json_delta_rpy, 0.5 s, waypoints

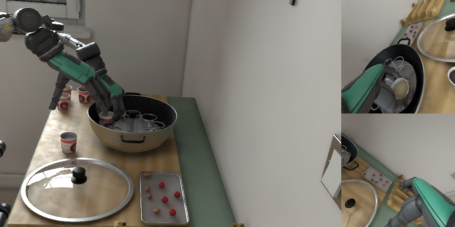R 465 -384 322, 0 0 -100, 100 0 0, 96, tips 15 -12 123, 21 106 124, 4 106 125, -13 107 122, -28 104 102. L 520 36 100, -1 -2 -100, -82 57 0, 48, tips 15 -13 125, 24 -77 126, 6 -76 125, -10 -41 61, -21 -40 55. Base. Camera 557 -1308 744, 12 90 -42, 99 -9 9

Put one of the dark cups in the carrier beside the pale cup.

{"right": {"position": {"x": -0.1, "y": 0.0, "z": 0.0}, "thumb": {"thumb_x": -0.1, "thumb_y": 0.0, "thumb_z": 0.0}}, "left": {"position": {"x": 0.0, "y": -0.1, "z": 0.1}, "grip": 0.65, "thumb": {"thumb_x": -0.1, "thumb_y": 5.5, "thumb_z": 0.0}, "index": {"index_x": 0.0, "index_y": -8.3, "index_z": 0.0}, "middle": {"middle_x": 0.0, "middle_y": -9.5, "middle_z": 0.0}, "ring": {"ring_x": 0.0, "ring_y": 1.0, "ring_z": 3.2}, "little": {"little_x": 0.0, "little_y": 0.0, "little_z": 2.0}}}
